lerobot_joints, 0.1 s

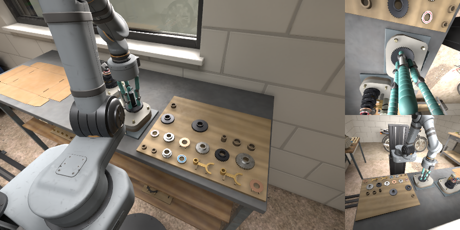R joints -12 -10 7 131 -13 49 47, 444 128 92, -1 0 -100, -60 -80 1, 28. Torso joints 722. Base. Camera 25 -278 557, 63 33 -70, 43 -90 -4
{"j1.pos": -12.3, "j2.pos": -10.2, "j3.pos": 7.2, "j4.pos": 131.4, "j5.pos": -12.9, "j6.pos": 48.8, "j7.pos": 47.0, "grip.pos": 22, "t1.pos": 721.5, "forward.pos": 0.0, "left.pos": 0.0, "turn_left.pos": 0.0}

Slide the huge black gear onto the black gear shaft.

{"j1.pos": -12.4, "j2.pos": -10.0, "j3.pos": 8.6, "j4.pos": 132.6, "j5.pos": -12.0, "j6.pos": 45.6, "j7.pos": 47.7, "grip.pos": 14, "t1.pos": 721.6, "forward.pos": 0.0, "left.pos": 0.2, "turn_left.pos": 0.0}
